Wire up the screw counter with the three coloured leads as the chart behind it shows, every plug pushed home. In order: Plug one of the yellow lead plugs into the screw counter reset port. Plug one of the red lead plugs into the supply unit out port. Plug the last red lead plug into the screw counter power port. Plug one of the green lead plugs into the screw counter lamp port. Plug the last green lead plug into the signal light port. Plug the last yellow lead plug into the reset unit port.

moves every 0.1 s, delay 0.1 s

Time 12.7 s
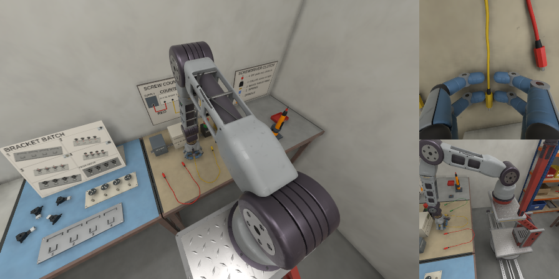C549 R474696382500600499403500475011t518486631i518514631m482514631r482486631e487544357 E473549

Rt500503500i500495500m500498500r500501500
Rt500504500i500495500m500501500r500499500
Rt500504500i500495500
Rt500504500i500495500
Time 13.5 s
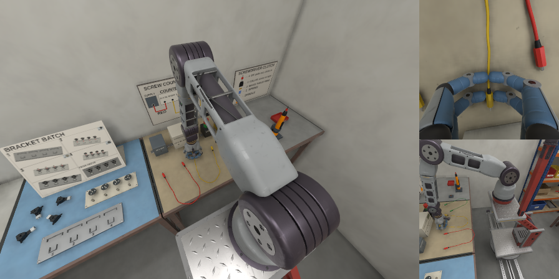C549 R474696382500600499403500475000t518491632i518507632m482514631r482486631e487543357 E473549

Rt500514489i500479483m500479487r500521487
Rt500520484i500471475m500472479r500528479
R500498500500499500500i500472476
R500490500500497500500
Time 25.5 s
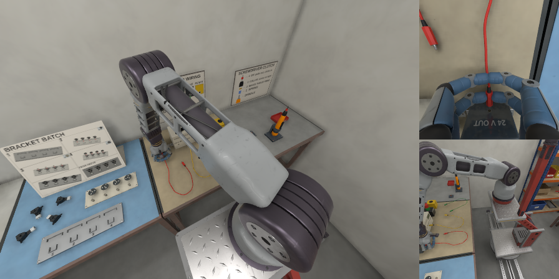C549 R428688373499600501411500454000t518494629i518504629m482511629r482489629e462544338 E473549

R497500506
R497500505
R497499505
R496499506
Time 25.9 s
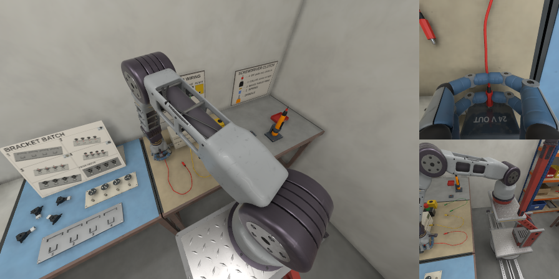C549 R427688375499600501411500454000t518494629i518504629m482511629r482489629e462546339 E473549

R496499508
R495498508
R494498509
R494498509
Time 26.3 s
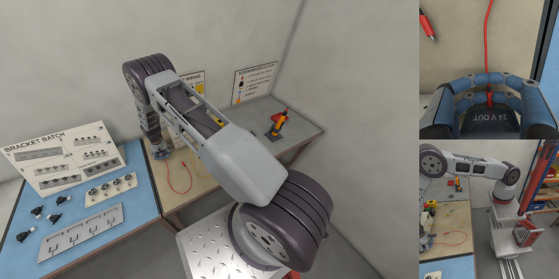C549 R426688377499600501411500454000t518494629i518504629m482511629r482489629e462547339 E473549

R495498508
R495498508
R496498506r500525482
R497499504
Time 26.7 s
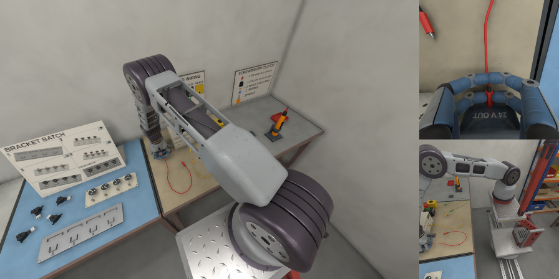C549 R426688377500600501411500454000t518494629i518504629m482511629r482489629e462547340 E473549

R498499502
R499499501
R499500501
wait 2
R499499501t501514489i500478482m500477484r500523484
R499499500t501503496i500492493m500489493r500511493
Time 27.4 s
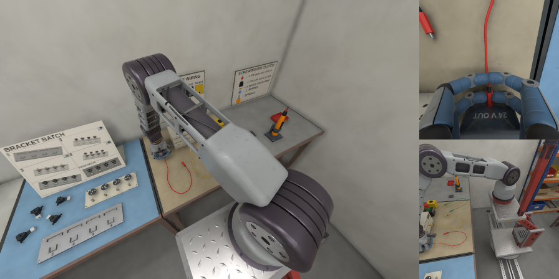C549 R426688377499600501411500454000t518494629i518504629m482511629r482489629e462546339 E473549

Rt500490502i500510500m500503500r500496500
R500497500t500486502i500516502m500509502r500491502
R505486496500498500500t500486502i500517502m500510502r500490502
R513476490500497499500t500493501i500510502
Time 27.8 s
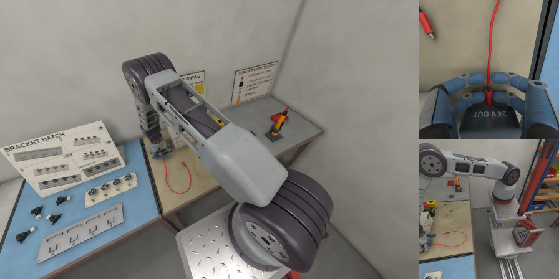C549 R427686376499600501412500453021t519481631i518517630m482518630r482482630e463544339 E473549

R529477484500496499500t500499500i500503501m500503501r500498501
R543487480499494499500
R552496479499493500500i500499500r500501500
R553503480499494500500m500499500
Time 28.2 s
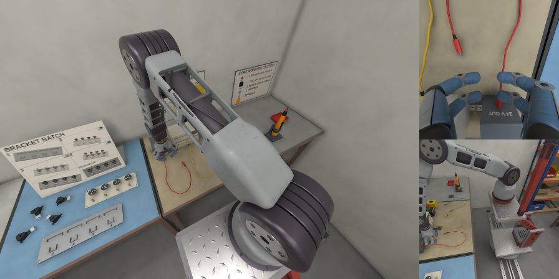C549 R442679369499600501415500447025t519480631i518521631m482521631r482479631e469531338 E473549

R549510481500494499500
R542514484500494499500
R530514488499493499500
R521512492499494499500
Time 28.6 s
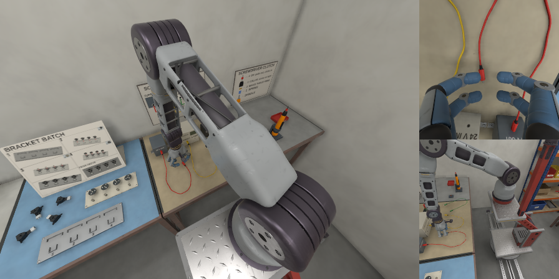C549 R459684362500600500420500439025t519480631i518520631m482520631r482480631e474530342 E473549

R510507496
R504503498500499500500
hold
hold
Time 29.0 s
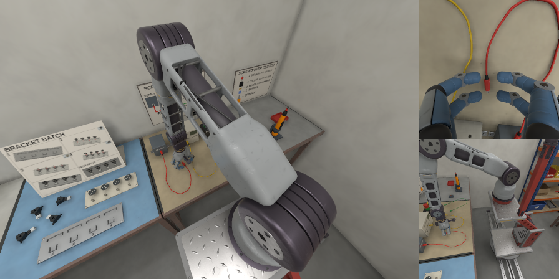C549 R462686361500600500422500437025t519480631i518520631m482520631r482480631e475532343 E473549

hold
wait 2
R502508501500499500500
R504516502
R504521502500499500500
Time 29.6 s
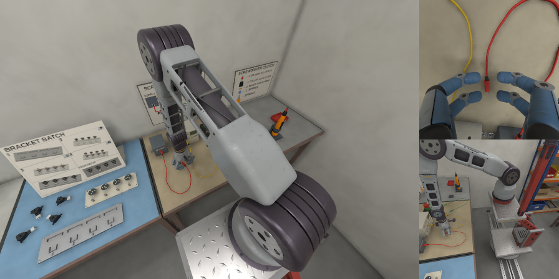C549 R463689361500600500423500436025t519480631i518520631m482520631r482480631e475534345 E473549

R502520501500499500500
R500516501
R500512500
R500506500
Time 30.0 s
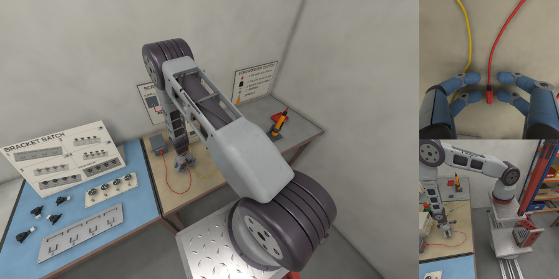C549 R463696361500600500424500435025t519480631i518520631m482520631r482480631e474541347 E473549

hold
hold
Rt500503500i500496500m500497500r500503500
Rt500505500i500495500m500495500r500505500
Ri500495500m500495500r500505500
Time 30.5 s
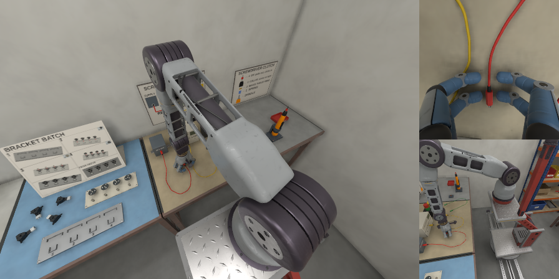C549 R463696361500600500424500435019t519482631i518517631m482518630r482482630e474541347 E473549

Rt500503500i500495500m500495500r500505500
Rt500503500i500495500m500495500r500505500
Rt500503500i500495500m500495500r500505500
Rt500503500i500495500m500500501r500500501
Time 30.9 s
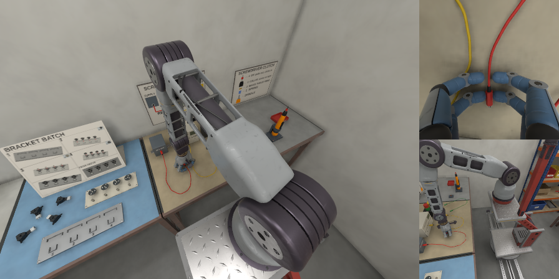C549 R463696361500600500424500435008t519487631i518511630m482513631r482487631e474541347 E473549

Rt500504500i500495500m500501500r500499500
Rt500504500i500495500
Rt500504500i500495500
Rt500504500i500495500
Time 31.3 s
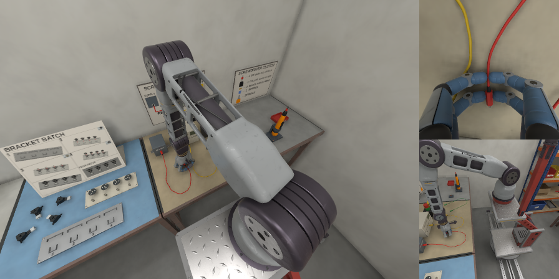C549 R463696361500600500424500435001t519490631i518507631m482514630r482486630e474541347 E473549

Rt500504500i500495500
Rt500500499i500499499m500499500r500501500
Rt500507495i500488492m500488494r500512494
Rt500514489i500478483m500478486r500522486
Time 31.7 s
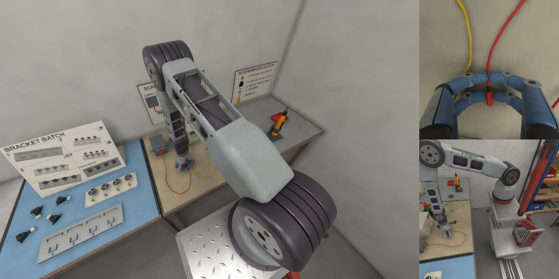C549 R463696361500600500424500435000t519491631i518506631m482512630r482487630e474541347 E473549

Rt500519485i500472476m500473479r500527479
R500495500t500518486i500473477m500474480r500526480
R500485500500502500500i500474478m500475482r500526481
R498472506500504500500
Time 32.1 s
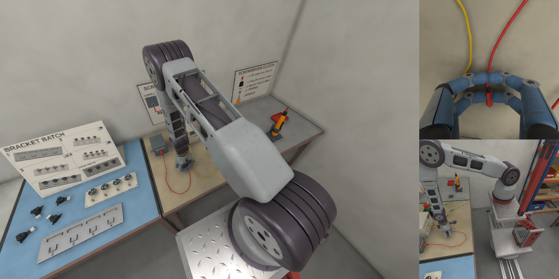C549 R463692361500600500422500437000t519492630i518504629m482510629r482488629e474539346 E473549

R495463515500505500500
R491466528500506500500
R487480540500507500500
R487497544500507500500
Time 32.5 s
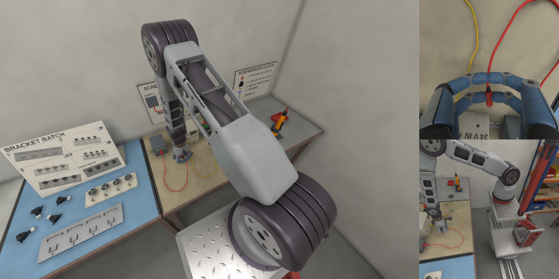C549 R459681374500600500417500444000t519493630i518504629m482510629r482488629e478530345 E473549

R488509539500507500500
R491515527500506500500
R494516515500506500500
R498512506501505500500
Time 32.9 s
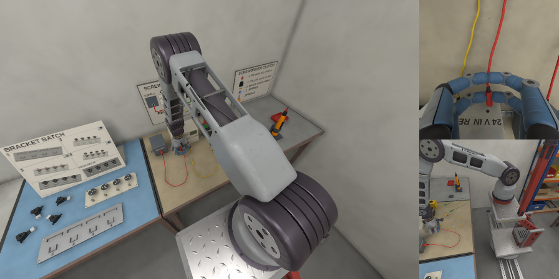C549 R456687384500600499413500452000t519493629i518504629m482510629r482488629e479539350 E473549

R499506502501503500500
hold
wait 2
Rt500518487
hold
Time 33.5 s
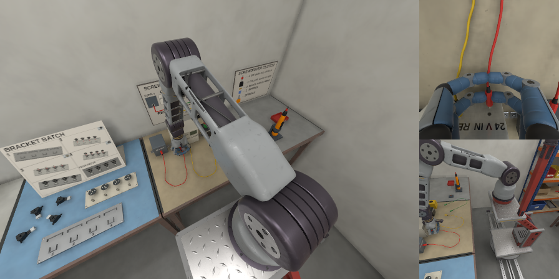C549 R456688384500600500412500453000t519493630i518505630m482510629r482488629e478540350 E473549

hold
R499501503500501500500i500473478
R497501506500503500500
R496501507500503500500
R496501506500503500500t500518486i500473477
R496501506
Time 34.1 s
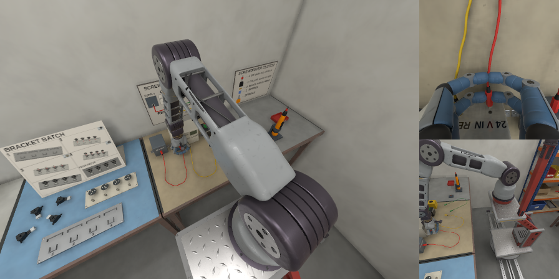C549 R454688387500600500410500456000t519493630i518505630m482510629r482488629e478542350 E473549

R497500505
R497499505
R497499506
R497500506
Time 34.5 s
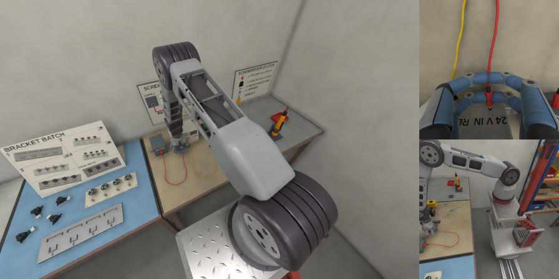C549 R453688388500600500410500457000t519493630i518505630m482510629r482488629e478543351 E473549

R497499506
R497499507
R496499508m500475482r500527481
R495499509
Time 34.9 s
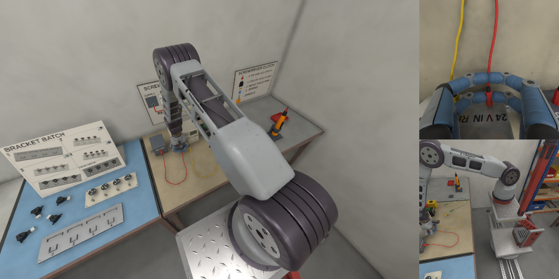C549 R453688390501600500410501457000t519493630i518504630m482510629r482489629e478544351 E473549

R494498510
R496498508
hold
R497499505
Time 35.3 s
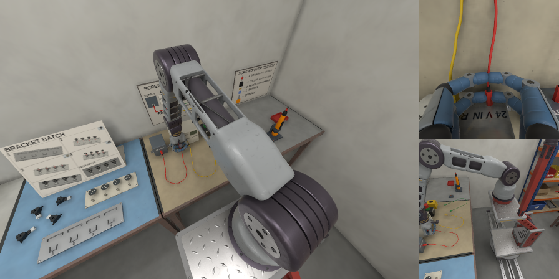C549 R452688391501600500410501457000t519493630i518505630m482510629r482489629e478544351 E473549

R498500503
R499500501
R500500500
hold
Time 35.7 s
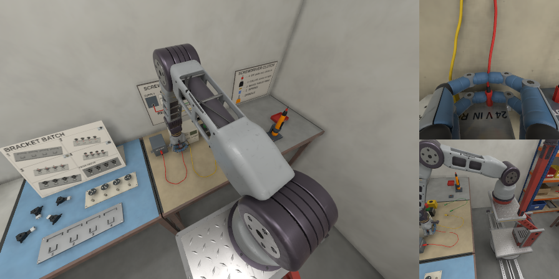C549 R452688390500600500410500457000t519493630i518505630m482510629r482489629e478544351 E473549

hold
R500500500i500474478r500526482
Rt500511491i500482485m500482488r500519487
R500499500t500498498i500500496m500497497r500504497
R501497499t500488501i500514500m500508501r500493501
R506487496500499500500t500487502i500516501m500510502r500491501
R514477494500497500500t500489502i500515502m500510502r500491501
R531477496500494500500t500496500i500506501m500505501r500496501
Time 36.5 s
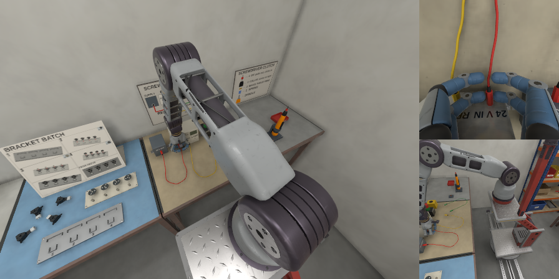C549 R454684389500600500410500456020t519481631i518517630m482518630r482482630e480538350 E473549

R547486498499490500500t500500499m500501500
R557493500499489500500t500501500i500499500
R558497500500488500500
R558500501500488500500
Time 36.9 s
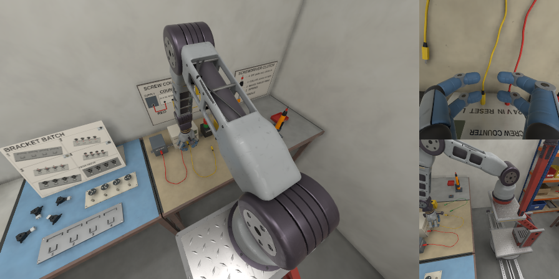C549 R473679389500600500417500445025t519479631i518521630m482521631r482479631e492530354 E473549

R558501501500488500500
R558500502500488500500
R558500501500488499500
R558503501500488499500
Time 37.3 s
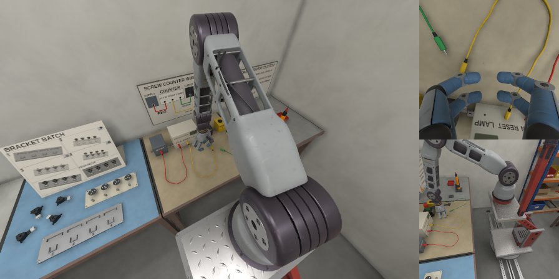C549 R497679389499600500428500431025t519480631i518520630m482521631r482479631e508528359 E473549

R557506501500488499500
R552510501500488500500
R544514501500488500500
R533514500500488499500
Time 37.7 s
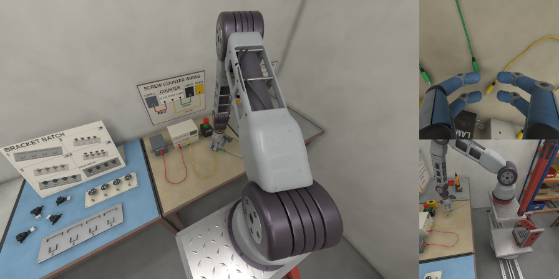C549 R519682389499600500441500420025t519480631i518520630m482521631r482479631e524530363 E473549

R522511500500489499500
R511507500500493500500
R504503501500497500500
hold
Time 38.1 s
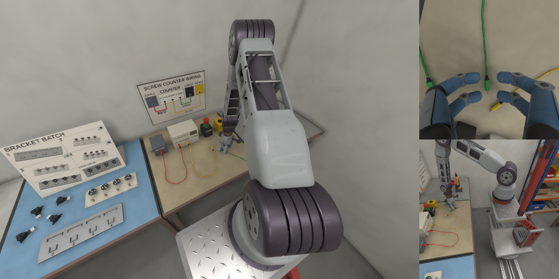C549 R527686389500600500451500413025t519480631i518520630m482521631r482479631e528533364 E473549

hold
hold
hold
hold
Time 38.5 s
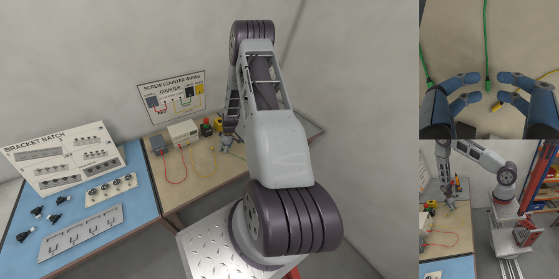C549 R527686389500600500452500412025t519480631i518520630m482521631r482479631e528533364 E473549

R500508501
R501516502
R501521502
R501519500
R500516500
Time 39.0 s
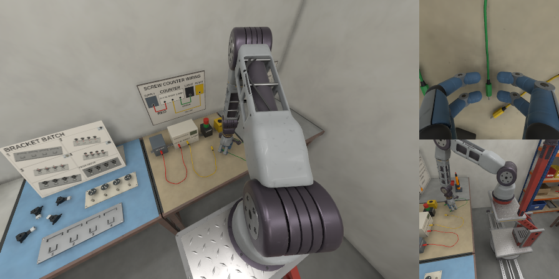C549 R527692390500600500452500412025t519480631i518520630m482521631r482479631e528539367 E473549

R500511500
R500506500
hold
hold
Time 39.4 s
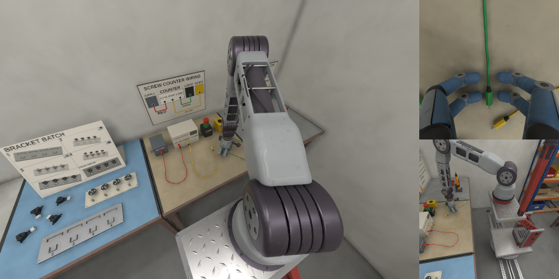C549 R527696390500600500452500413025t519480631i518520630m482521630r482480630e528542368 E473549

Rt500503500i500497500m500497500r500503500
Rt500504500i500495500m500495500r500505500
Rt500504500i500495500m500495500
Rt500503500i500495500m500495500r500505500
Rt500503500i500495500m500495500r500505500
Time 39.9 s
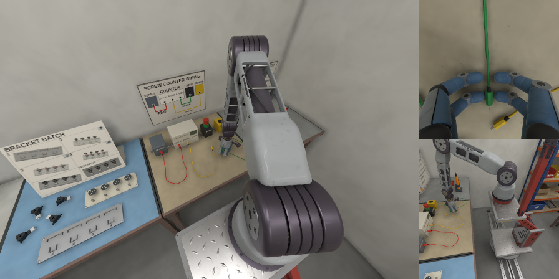C549 R527696390500600500452500413015t519484630i518515630m482515630r482485630e528542368 E473549

Rt500503500i500495500m500495500r500505500
Rt500503500i500495500m500495500r500505500
Rt500504500i500495500m500501500r500499500
Rt500504500i500495500r500499500
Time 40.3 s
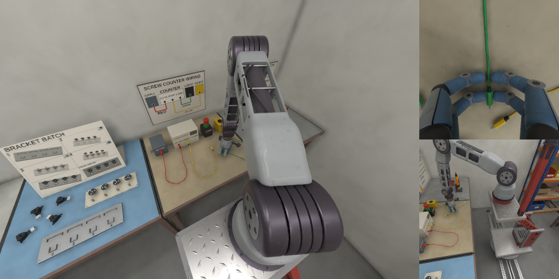C549 R527696390500600500452500413005t519488631i518509631m482513631r482487631e528542368 E473549

Rt500504500i500495500
Rt500504500i500495500
Rt500504500i500495500
Rt500502500i500499500
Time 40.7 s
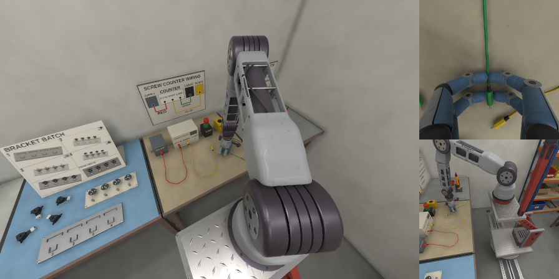C549 R527696390500600500452500413000t519491632i518506632m482514631r482486631e528542368 E473549

Rt500507495i500488492m500489494r500512494
Rt500514489i500478483m500478486r500522486
Rt500519484i500472475m500473479r500527479
R500495500500501500500i500473477m500474481
